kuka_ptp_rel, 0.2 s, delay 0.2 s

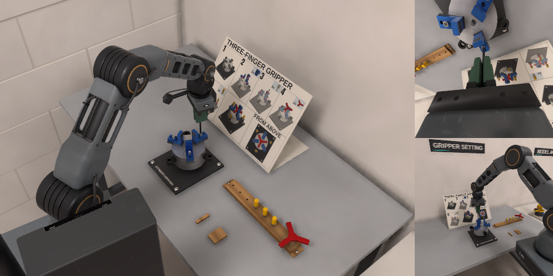R joints 64 38 89 0 53 -148, 284 -462 189, 1 0 -100, 99 -12 1, 4. Torso joints 564. Base. Camera -637 24 1162, 61 -34 -72, -49 -87 -1

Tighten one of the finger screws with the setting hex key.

PTP_REL {A1 0.00, A2 0.31, A3 0.19, A4 -0.01, A5 -0.50, A6 0.01}
GRIP(0.0)
